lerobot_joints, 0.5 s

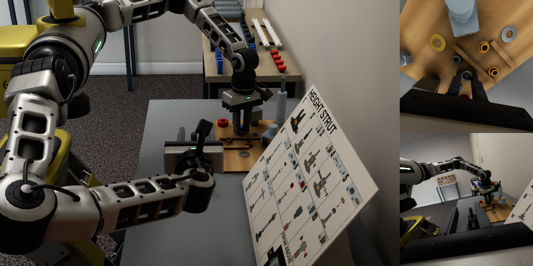R joints 12 77 -34 119 -13 54 -106, 321 -151 205, 1 100 0, 100 -1 0, 37. L joints 99 39 -125 93 -83 61 -10, 465 212 29, 0 0 -100, -87 -49 0, 23. Torso joints 334. Base. Camera 308 -1038 669, 3 89 -46, 100 -3 0
{"right_j1.pos": 11.6, "right_j2.pos": 77.3, "right_j3.pos": -34.1, "right_j4.pos": 118.8, "right_j5.pos": -12.5, "right_j6.pos": 53.9, "right_j7.pos": -106.1, "right_grip.pos": 34, "left_j1.pos": 99.3, "left_j2.pos": 38.7, "left_j3.pos": -124.6, "left_j4.pos": 93.5, "left_j5.pos": -83.5, "left_j6.pos": 61.2, "left_j7.pos": -10.2, "left_grip.pos": 21, "t1.pos": 333.6, "forward.pos": 0.0, "left.pos": 0.0, "turn_left.pos": 0.0}

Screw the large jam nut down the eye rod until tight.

{"right_j1.pos": 11.5, "right_j2.pos": 77.3, "right_j3.pos": -34.1, "right_j4.pos": 118.8, "right_j5.pos": -12.5, "right_j6.pos": 53.9, "right_j7.pos": -106.2, "right_grip.pos": 34, "left_j1.pos": 105.2, "left_j2.pos": 36.1, "left_j3.pos": -124.3, "left_j4.pos": 102.8, "left_j5.pos": -82.5, "left_j6.pos": 63.2, "left_j7.pos": 23.4, "left_grip.pos": 0, "t1.pos": 334.4, "forward.pos": 0.0, "left.pos": 0.0, "turn_left.pos": 0.0}
